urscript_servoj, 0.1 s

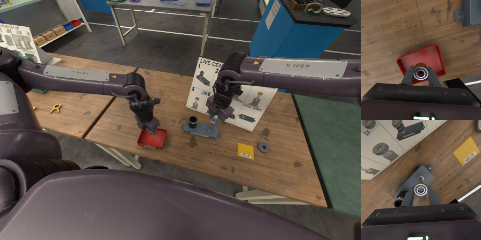R joints 107 16 -114 92 -70 15 -155, 491 -49 983, 0 0 -100, -64 -77 0, 33. L joints 106 58 -125 121 -68 -3 131, 384 246 922, 0 0 -100, -34 -94 0, 34. Torso joints 778. Base. Camera 125 20 1477, 54 15 -83, 26 -96 0
servoj([1.8607, 0.2844, -1.9951, 1.5991, -1.2199, 0.2696, -2.7138]) # right
rq_move(177) # right
servoj([1.8555, 1.0051, -2.1773, 2.1192, -1.1821, -0.0604, 2.2785]) # left
rq_move(176) # left
set_torso([0.778])
set_base([0.000, 0.000, 0.0000])

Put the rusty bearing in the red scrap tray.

servoj([1.8233, 0.2745, -2.0138, 1.5853, -1.1920, 0.2389, -2.7148]) # right
rq_move(255) # right
servoj([1.7889, 1.0264, -2.1621, 2.1303, -1.1675, -0.1174, 2.2687]) # left
rq_move(255) # left
set_torso([0.777])
set_base([0.000, 0.000, -0.0001])
